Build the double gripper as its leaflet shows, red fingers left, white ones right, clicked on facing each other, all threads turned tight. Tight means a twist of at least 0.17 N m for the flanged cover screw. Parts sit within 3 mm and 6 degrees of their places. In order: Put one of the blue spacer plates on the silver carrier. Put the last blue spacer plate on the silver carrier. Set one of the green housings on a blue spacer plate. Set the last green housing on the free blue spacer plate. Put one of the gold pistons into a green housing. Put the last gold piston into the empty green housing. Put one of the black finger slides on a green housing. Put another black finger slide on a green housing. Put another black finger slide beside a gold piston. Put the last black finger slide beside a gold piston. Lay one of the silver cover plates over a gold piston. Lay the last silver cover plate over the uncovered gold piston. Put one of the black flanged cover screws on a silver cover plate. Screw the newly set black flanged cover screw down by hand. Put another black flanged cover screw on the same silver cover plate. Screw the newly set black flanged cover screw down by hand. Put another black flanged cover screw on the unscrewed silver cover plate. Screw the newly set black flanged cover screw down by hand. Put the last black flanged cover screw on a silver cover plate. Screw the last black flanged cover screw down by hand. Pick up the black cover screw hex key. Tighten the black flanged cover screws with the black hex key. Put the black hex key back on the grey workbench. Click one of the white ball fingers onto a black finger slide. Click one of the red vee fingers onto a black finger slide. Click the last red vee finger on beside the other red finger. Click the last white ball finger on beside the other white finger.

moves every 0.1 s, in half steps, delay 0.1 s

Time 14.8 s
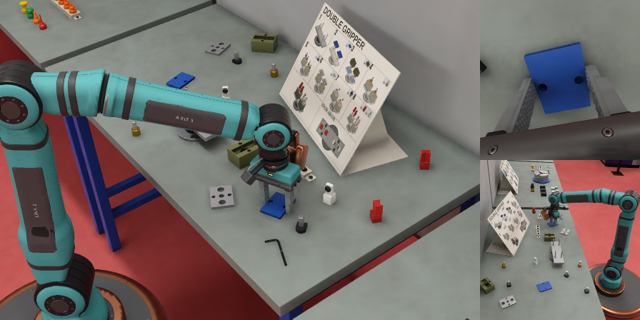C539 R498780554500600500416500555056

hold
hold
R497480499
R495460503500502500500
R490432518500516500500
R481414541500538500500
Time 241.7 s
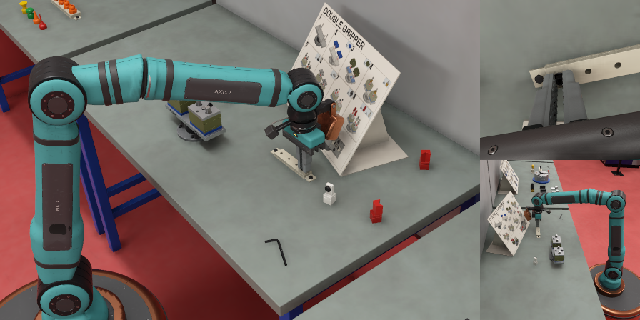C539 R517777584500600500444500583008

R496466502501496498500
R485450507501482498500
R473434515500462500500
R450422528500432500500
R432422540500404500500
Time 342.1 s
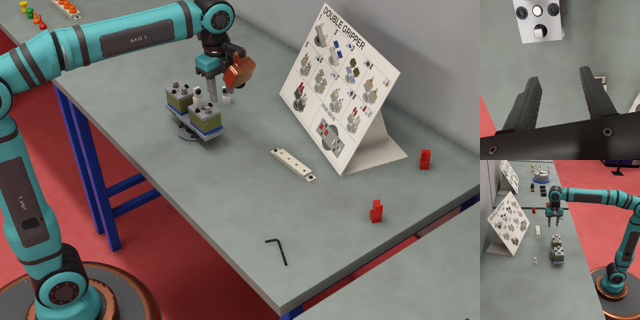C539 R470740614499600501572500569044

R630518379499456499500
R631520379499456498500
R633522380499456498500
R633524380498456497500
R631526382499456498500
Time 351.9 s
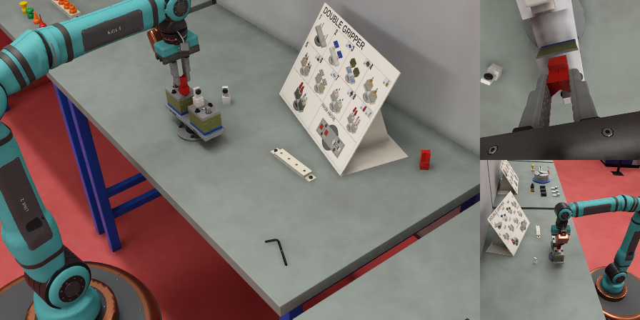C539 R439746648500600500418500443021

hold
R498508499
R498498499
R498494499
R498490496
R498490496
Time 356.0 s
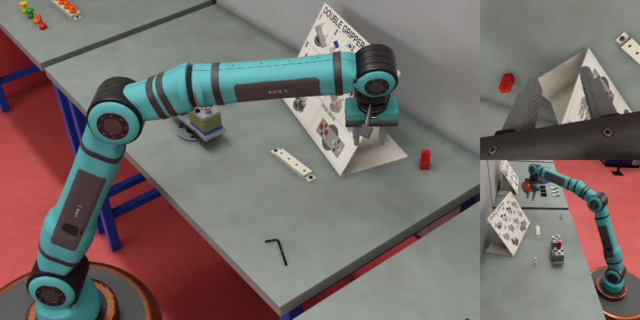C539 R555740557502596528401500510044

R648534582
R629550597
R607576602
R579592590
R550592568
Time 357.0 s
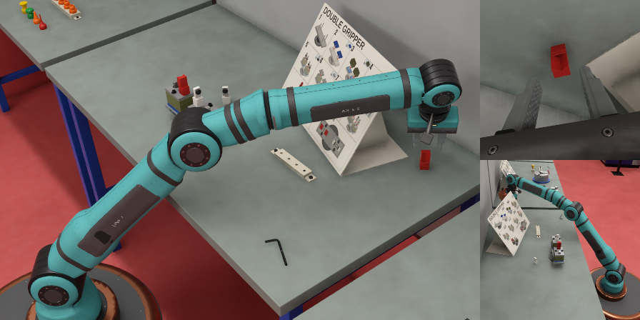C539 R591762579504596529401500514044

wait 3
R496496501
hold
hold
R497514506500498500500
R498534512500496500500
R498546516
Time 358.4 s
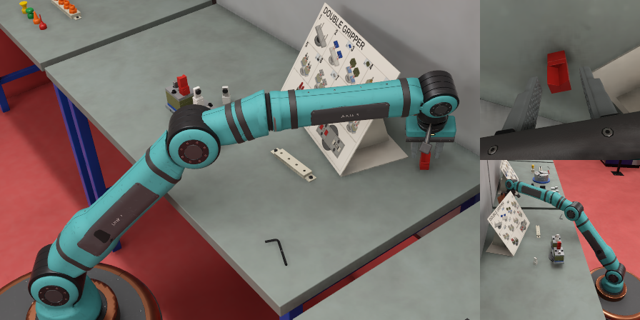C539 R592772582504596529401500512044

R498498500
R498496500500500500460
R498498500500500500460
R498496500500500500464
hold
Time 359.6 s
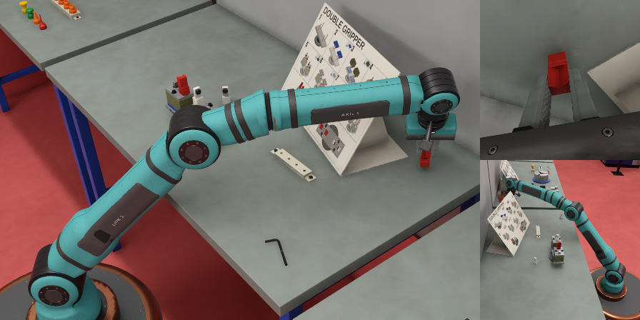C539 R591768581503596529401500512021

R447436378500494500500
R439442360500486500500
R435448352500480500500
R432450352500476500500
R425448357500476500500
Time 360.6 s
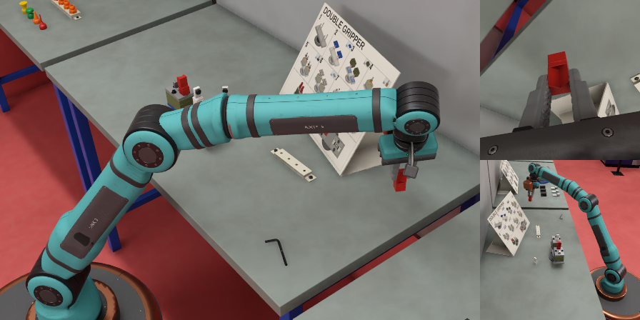C539 R563746535498595530401501490021

R381454610500476502500
R388460626500476500500
R392462632500476500500
R393462634500474500500
R396462633502474501500
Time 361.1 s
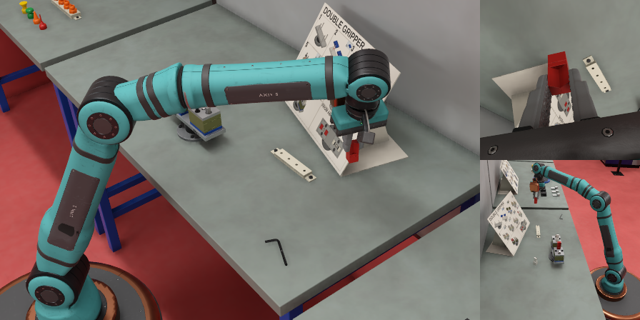C539 R540737554492596528404500473021

R396462633502474501500
R396464633502476501500
R394462634500476500500
R395462633500476500500
R395462634500476500500
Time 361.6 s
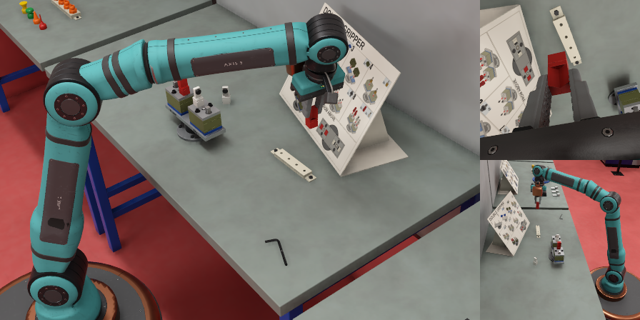C539 R519730581487596526410500456021

R396462633502476501500
R396464634502482501500
R396462633502488501500
R396464635
R396462635
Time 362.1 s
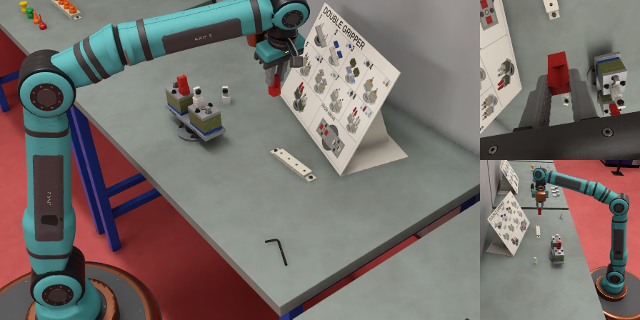C539 R499723607484596524417500444021

R395464634
R391468632
R385476627
R379486621
R370502609
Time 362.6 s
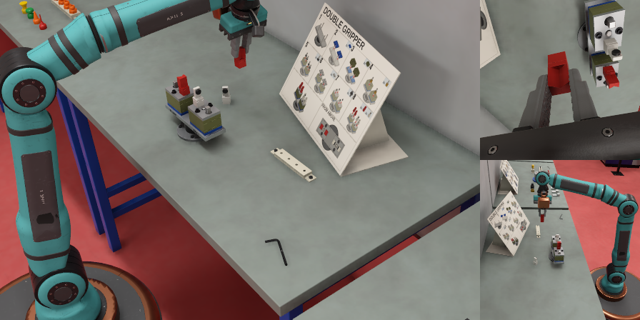C539 R478717634484596523418500443021

R363518595
R355538575
R353556556
R358576540
R369588531
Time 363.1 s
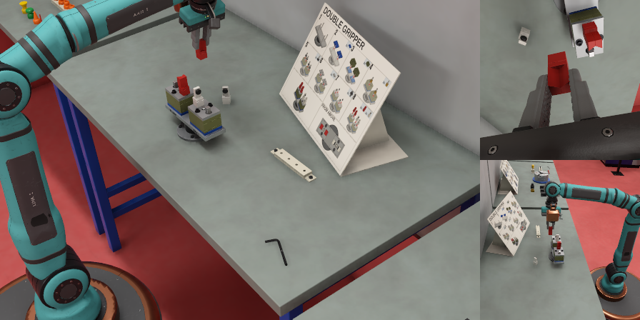C539 R451722652484596524418500443021

R403588520
R438576513
R469550505
hold
hold
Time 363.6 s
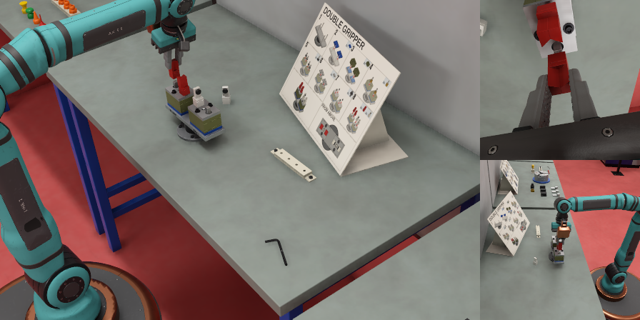C539 R433738657483596524418500443021

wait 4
R501498498
hold
hold
R501506498
R502512497500502500500
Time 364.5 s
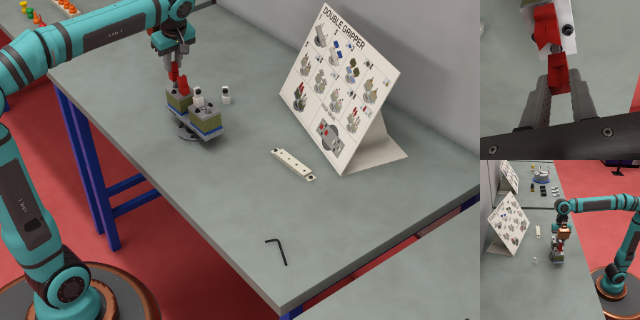C539 R432739657483596524418500443021

R502518497
R499516497
R499512497
hold
hold
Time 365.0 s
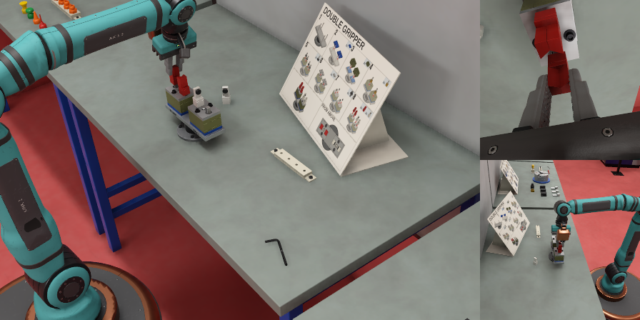C539 R433742657483596524417500444021

R498498499
hold
hold
R498506499
R498514499
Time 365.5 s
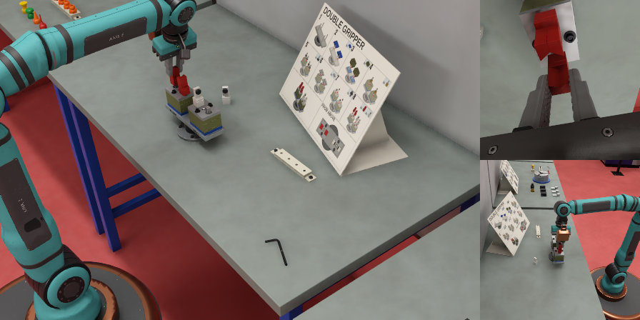C539 R433743657483596524417500444021

R498520499
R498520499
R498516499
R498520499
hold
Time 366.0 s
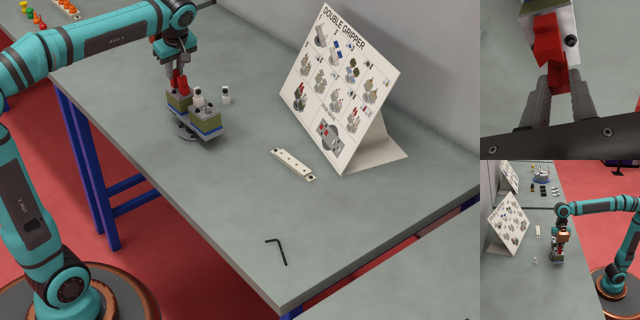C539 R433745657484595525417501444021

R498516499
R498508499
R498500499
R498494499
R498492499
R498490499
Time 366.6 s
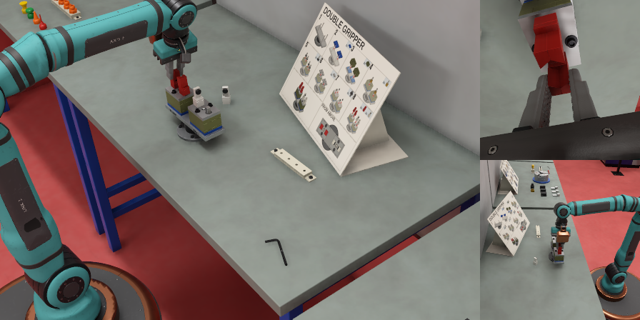C539 R433745657483596524417500444021

hold
hold
R498492499500500500510
R498492499500500500508
hold
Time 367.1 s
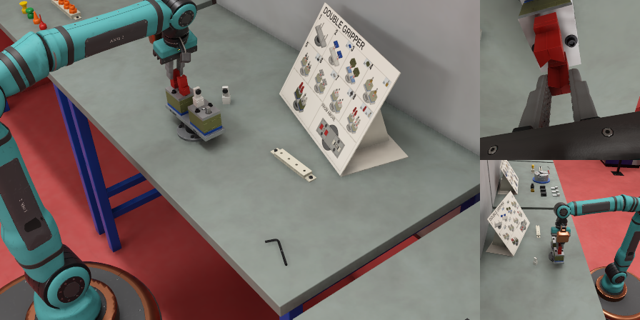C539 R433745657484596524417500444024

R499498497
R499494497
R499476497
R502456501501502498500
R519450511497510498500
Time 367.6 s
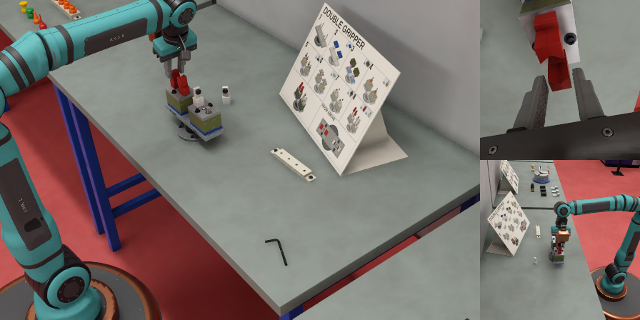C539 R433743657483596524417500444029

R543458522493522496511
R577494539486538493500
R602530549480552490500
R613562555474560490500
R614578554473564492500
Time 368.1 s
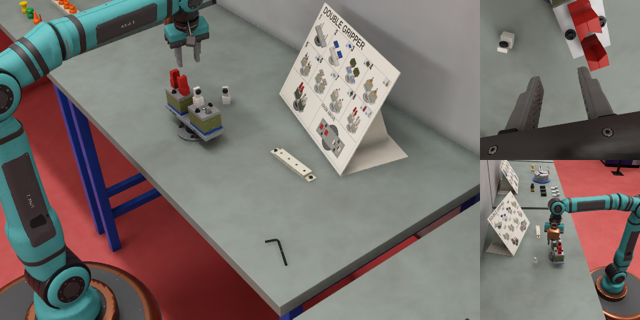C539 R445740663492598519407499463040

R605590550473564493500
R590596542472560495500
R564588529478548497500
R539572517486532497500
R516544506494518498500
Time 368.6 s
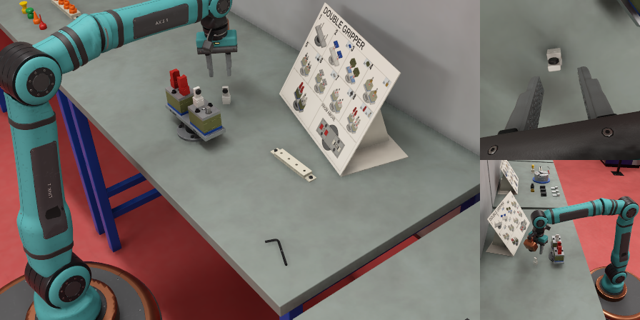C539 R464758672499600502400499502040

hold
hold
R500500500
hold
hold
hold
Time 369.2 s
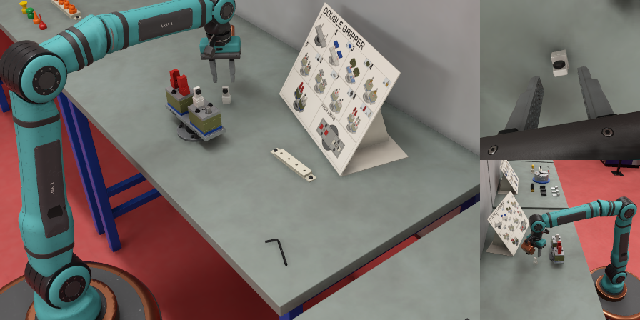C539 R466762673500600500400500508040

R498518498500502500500
R498538498
R498550498500504500500
R500546498
R500532498
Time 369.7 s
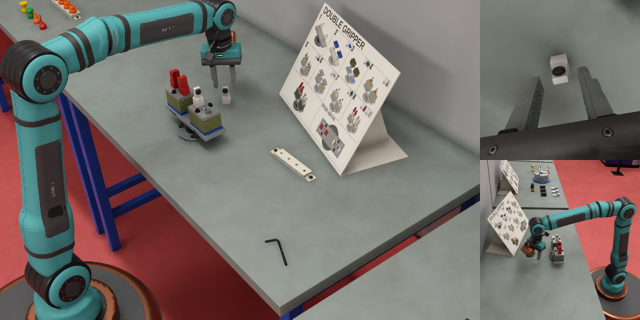C539 R466768673500600500400500509040

R500522496
R500512498
hold
hold
R498498498500500500460
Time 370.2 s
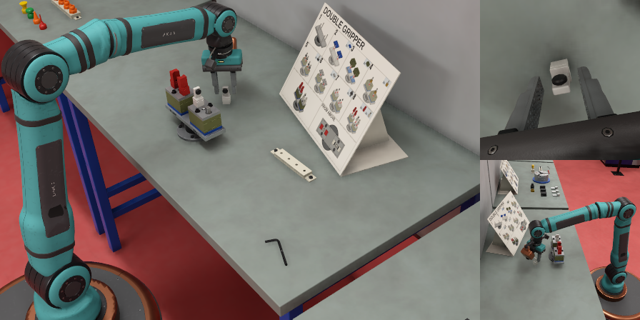C539 R466772672500600500400500510040

hold
hold
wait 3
R500480498
R500460496500502500500
R501436488500520500500
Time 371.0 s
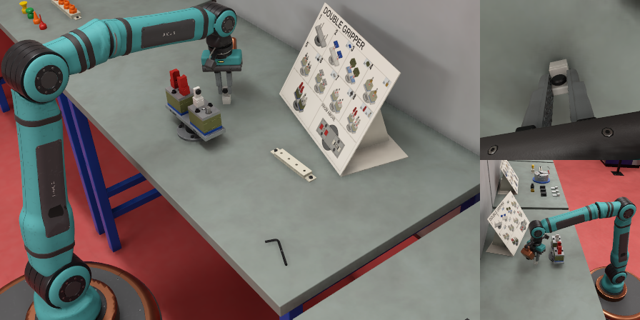C539 R466772672500600500400500510017

R502422476500544500500
R507414455500576500500
R510414435500602500500
R515420416500620500500
R518426406500628500500
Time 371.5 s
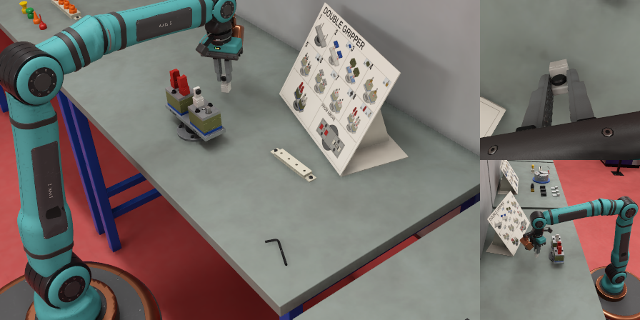C539 R467758667500600500409500542017

R518432400499628498500
R517440395499628499500
R512444394497628501500
R505446392498630499500
R492450393498630500500
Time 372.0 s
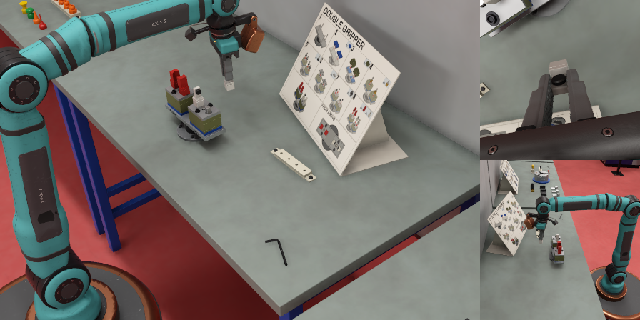C539 R470745647500600501476499597017

R474454394498630500500
R448468404500628500500
R429484420500624500500
R425502440500598500500
R437516458498568501500
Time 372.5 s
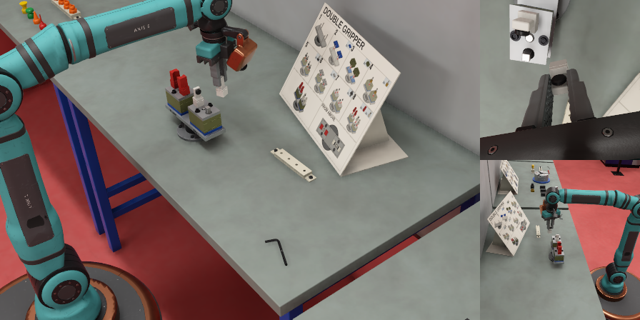C539 R464737628500600501561499579017

R461518477499536501500
R480512489
hold
hold
hold
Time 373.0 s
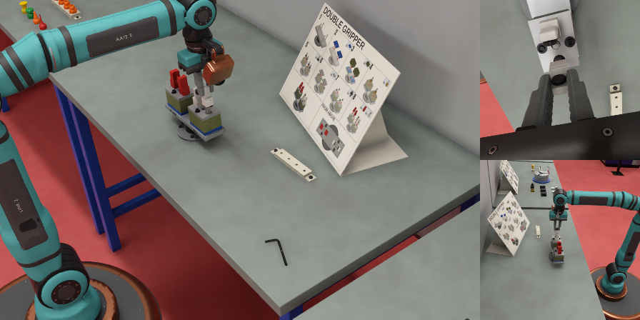C539 R457739622500600500582500557017

R497504498
R497510498500502500500
R497516498
R497518498
hold
R497508501
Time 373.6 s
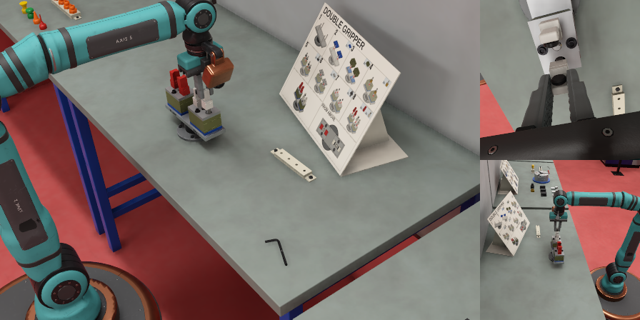C539 R456742622500600500583500556017

hold
hold
R498506499
R498504499
hold
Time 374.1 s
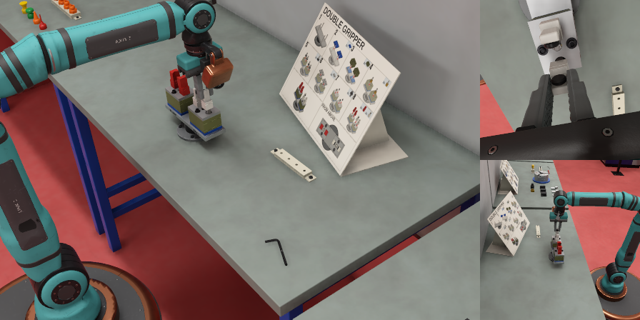C539 R456742622501600500583500556017

hold
hold
R497504501
hold
hold
R498504499
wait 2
R500504500
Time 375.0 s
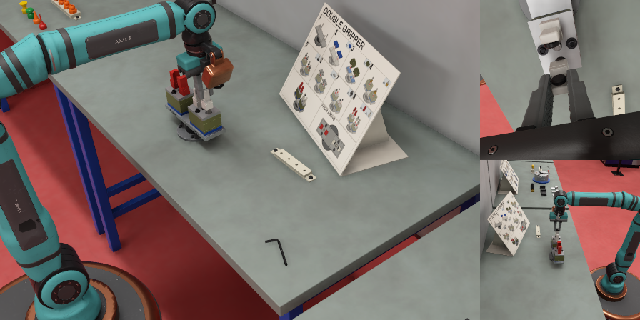C539 R456742622500600500583500556017

hold
R499504502
hold
R497502501
R497500498
hold
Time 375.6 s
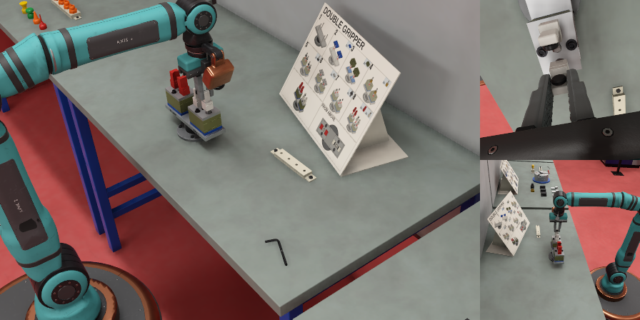C539 R456743622500600500583500556017

R498496496
R499498497
hold
R498498499
hold
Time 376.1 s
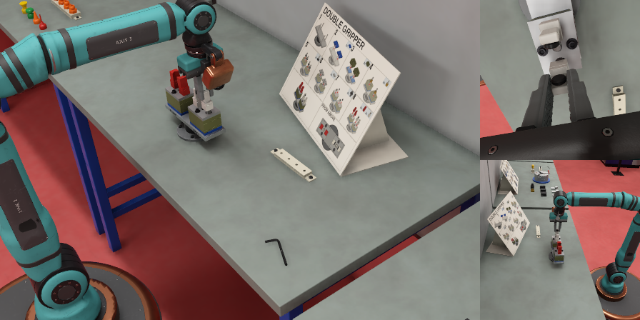C539 R456742622500600500583500556017

hold
R498508499
R498518499
R498524499
R498524499
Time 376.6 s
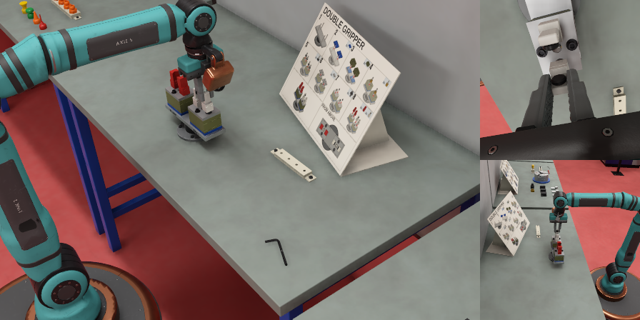C539 R456744622500600500583500556017

R498520499
R498518499
R498520499
R498516499
R498508499
R498498499
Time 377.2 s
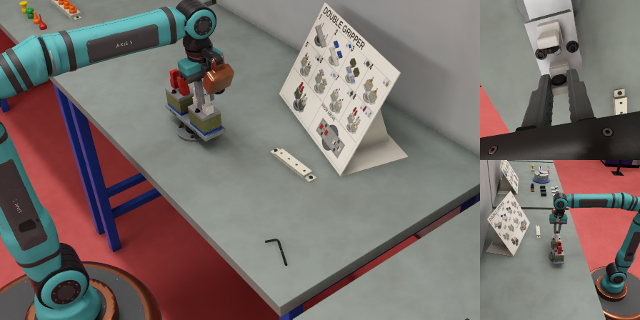C539 R456746622501600500583499556017

R498494499
R498490499
hold
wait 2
R497492498500500500510
R497492498500500500508
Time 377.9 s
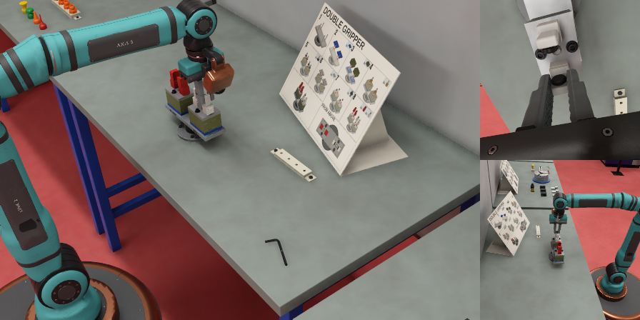C539 R456746622500600500583500556017

hold
hold
R500488500
R498466499
R488446497
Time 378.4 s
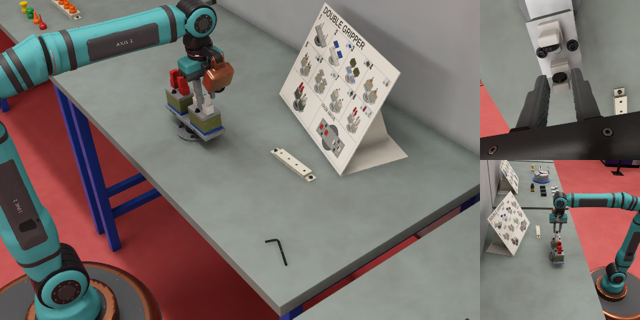C539 R456744622500600500583500556025

R468436493
R446428487500500500540
R425422483500500500540
R421422481500500500540
R431434485500500500540
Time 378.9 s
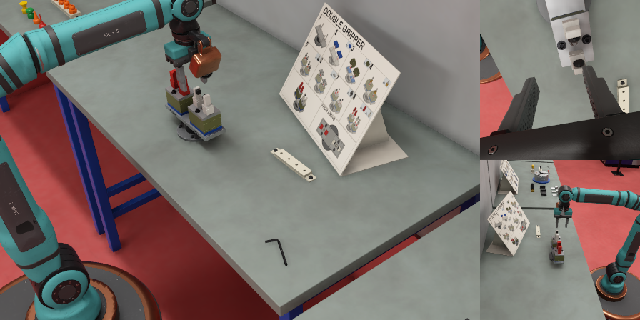C539 R448731620500600500583500556061

R455456489
R477476494
hold
hold
hold
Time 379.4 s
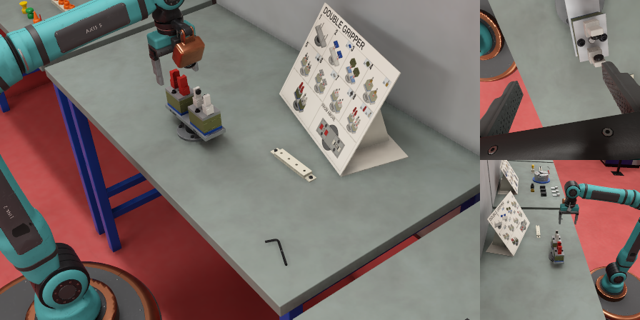C539 R441724618500600500583500556090

R497498498
hold
hold
hold
hold
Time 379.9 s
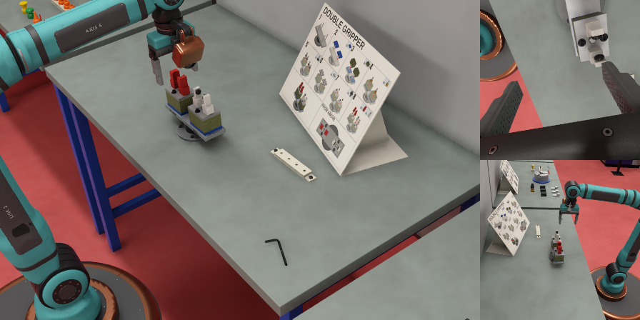C539 R441724618500600500583500556090

hold
hold
